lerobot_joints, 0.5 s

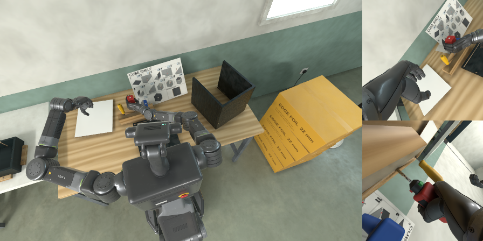R joints 58 5 -86 52 -74 -21 45, 685 75 939, 100 -1 2, 1 99 -10, 0, tips 18 39 119, 20 52 122, 5 43 119, -12 47 120, -28 60 109. L joints 78 59 -64 90 81 -69 4, 550 320 1093, -1 0 -100, -91 41 0, 40, tips 15 -19 125, 21 -74 126, 4 -74 125, -12 -75 121, -27 -77 109. Torso joints 358. Base. Camera -236 -13 2033, 49 -15 -86, -32 -95 -2
{"right_j1.pos": 58.4, "right_j2.pos": 5.4, "right_j3.pos": -86.2, "right_j4.pos": 52.3, "right_j5.pos": -74.1, "right_j6.pos": -21.1, "right_j7.pos": 44.9, "right_grip.pos": 0, "right_thumb_x.pos": 17.6, "right_thumb_y.pos": 39.2, "right_thumb_z.pos": 118.6, "right_index_x.pos": 19.5, "right_index_y.pos": 51.6, "right_index_z.pos": 121.9, "right_middle_x.pos": 5.0, "right_middle_y.pos": 43.3, "right_middle_z.pos": 119.3, "right_ring_x.pos": -11.9, "right_ring_y.pos": 46.9, "right_ring_z.pos": 119.6, "right_little_x.pos": -27.6, "right_little_y.pos": 59.6, "right_little_z.pos": 109.4, "left_j1.pos": 78.4, "left_j2.pos": 59.1, "left_j3.pos": -63.8, "left_j4.pos": 89.7, "left_j5.pos": 81.2, "left_j6.pos": -69.1, "left_j7.pos": 3.9, "left_grip.pos": 42, "left_thumb_x.pos": 14.9, "left_thumb_y.pos": -19.1, "left_thumb_z.pos": 124.7, "left_index_x.pos": 21.2, "left_index_y.pos": -74.3, "left_index_z.pos": 125.5, "left_middle_x.pos": 4.2, "left_middle_y.pos": -74.2, "left_middle_z.pos": 125.4, "left_ring_x.pos": -12.3, "left_ring_y.pos": -74.8, "left_ring_z.pos": 121.4, "left_little_x.pos": -27.2, "left_little_y.pos": -76.7, "left_little_z.pos": 109.4, "t1.pos": 358.3, "forward.pos": 0.0, "left.pos": 0.0, "turn_left.pos": 0.0}

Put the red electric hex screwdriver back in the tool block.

{"right_j1.pos": 57.3, "right_j2.pos": 3.6, "right_j3.pos": -87.1, "right_j4.pos": 48.2, "right_j5.pos": -79.5, "right_j6.pos": -21.9, "right_j7.pos": 50.8, "right_grip.pos": 0, "right_thumb_x.pos": 18.4, "right_thumb_y.pos": 66.1, "right_thumb_z.pos": 105.6, "right_index_x.pos": 19.8, "right_index_y.pos": 30.1, "right_index_z.pos": 111.6, "right_middle_x.pos": 5.0, "right_middle_y.pos": 43.1, "right_middle_z.pos": 118.6, "right_ring_x.pos": -11.9, "right_ring_y.pos": 47.4, "right_ring_z.pos": 120.2, "right_little_x.pos": -26.6, "right_little_y.pos": 56.6, "right_little_z.pos": 108.5, "left_j1.pos": 78.4, "left_j2.pos": 59.1, "left_j3.pos": -63.8, "left_j4.pos": 89.8, "left_j5.pos": 81.1, "left_j6.pos": -69.1, "left_j7.pos": 4.0, "left_grip.pos": 41, "left_thumb_x.pos": 14.9, "left_thumb_y.pos": -19.2, "left_thumb_z.pos": 124.7, "left_index_x.pos": 21.2, "left_index_y.pos": -74.3, "left_index_z.pos": 125.5, "left_middle_x.pos": 4.2, "left_middle_y.pos": -74.3, "left_middle_z.pos": 125.4, "left_ring_x.pos": -12.2, "left_ring_y.pos": -74.5, "left_ring_z.pos": 121.5, "left_little_x.pos": -27.1, "left_little_y.pos": -76.9, "left_little_z.pos": 109.4, "t1.pos": 358.4, "forward.pos": 0.0, "left.pos": 0.1, "turn_left.pos": 0.0}
